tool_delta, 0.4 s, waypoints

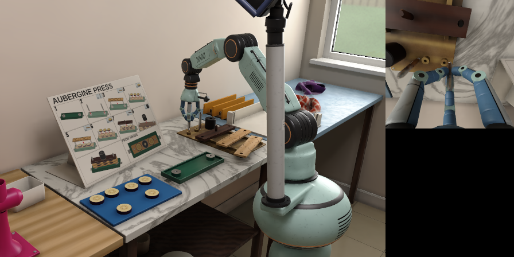R 14 634 1799, 0 100 0, -90 0 -44, 7, tips 0 -11 146, 11 6 146, -10 6 145. Base. Camera 721, 2 36 93, 100 -5 0

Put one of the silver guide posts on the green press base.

R583552493500500438493t500514492i482489488m517491489 B500500500
